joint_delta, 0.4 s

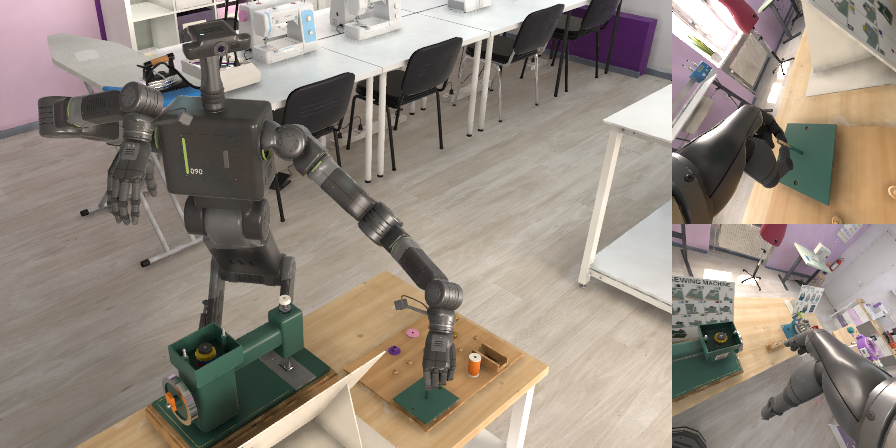R joints 119 13 -83 79 -99 93 -114, 505 9 536, 0 0 -100, 100 0 0, 96, tips 15 -12 123, 21 106 124, 4 106 125, -13 107 122, -28 104 102. L joints 23 52 3 47 72 -53 -46, 469 648 69, 7 0 -100, -100 2 -7, 0, tips 17 -37 106, 19 -52 108, 6 -44 67, -10 -40 60, -21 -40 54. Torso joints 373. Base. Camera 1712 638 1280, -84 -15 -52, -17 99 -1

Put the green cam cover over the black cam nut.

R500501500501500500501500t500500500 L465523512568496482555501t502484491i503515489m500499496r500499497l500499498 B500500500
